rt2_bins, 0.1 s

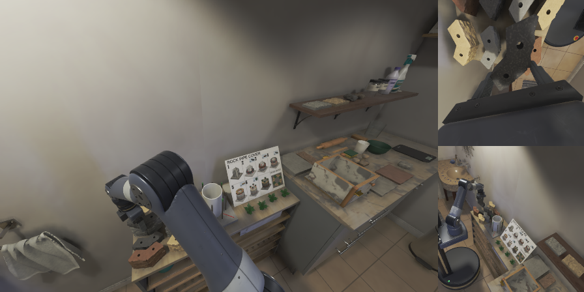R 495 295 201, 1 1 -100, -88 -47 -1, 78. Base. Camera 23 119 829, 77 -34 -54, -40 -92 0

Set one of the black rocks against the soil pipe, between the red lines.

0 132 108 138 128 128 93 114 128 128 128
